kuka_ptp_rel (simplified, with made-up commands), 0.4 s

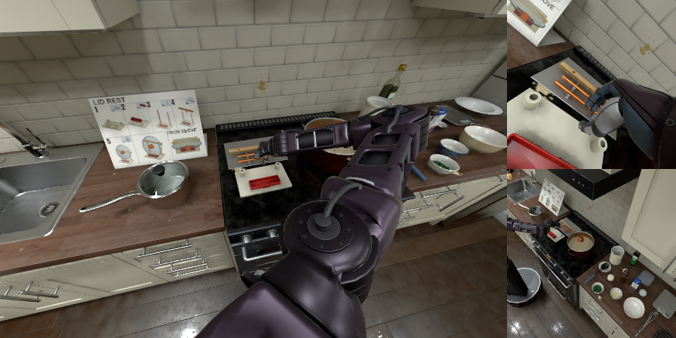R joints 70 100 -99 115 30 -43 88, 376 -486 83, 13 -1 -99, 78 -62 11, 24, tips 13 20 104, 20 56 105, 5 57 105, -8 34 55, -18 33 50. Torso joints 773. Base. Camera 98 -66 577, 41 -53 -74, -79 -61 0

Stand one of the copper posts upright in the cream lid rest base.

PTP_REL {A1 -0.58, A2 -5.59, A3 -2.49, A4 -12.18, A5 -7.27, A6 8.63, A7 7.44}
GRIP(15.5)
SET_thumb({thumb_x 0.1, thumb_y 0.9, thumb_z 0.2})
SET_index({index_x 0.0, index_y -0.6, index_z 0.0})
SET_middle({middle_x 0.0, middle_y 0.2, middle_z 1.0})
SET_ring({ring_x -1.0, ring_y 0.1, ring_z 0.0})
SET_little({little_x -0.2, little_y 0.0, little_z 0.9})
